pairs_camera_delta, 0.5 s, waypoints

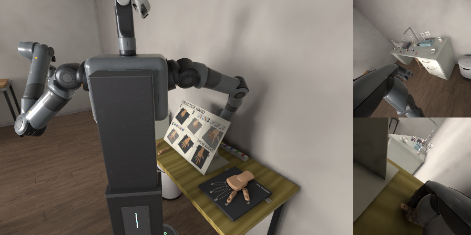R 229 125 1409, -1 91 41, -45 -37 82, 11, tips 17 33 124, 25 59 125, 6 62 124, -13 40 67. L -663 -178 1049, 0 91 41, 10 41 -91, 96, tips 17 13 122, 29 -106 123, 6 -107 125, -18 -107 121. Base. Camera 716, 0 -91 -42

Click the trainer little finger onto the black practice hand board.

R: position x=+0 y=-19 z=-10 rotation rx=+0.2 ry=-0.3 rz=-0.3 grip=-11 thumb thumb_x=+4 thumb_y=+32 thumb_z=-14 index index_x=-1 index_y=-16 index_z=-7 middle middle_x=+0 middle_y=-15 middle_z=-7 ring ring_x=+0 ring_y=+0 ring_z=-5 | L: position x=+0 y=+0 z=+0 rotation rx=+0.0 ry=+0.0 rz=+0.0 | base forward=+0 left=+0 turn_left=+0.0
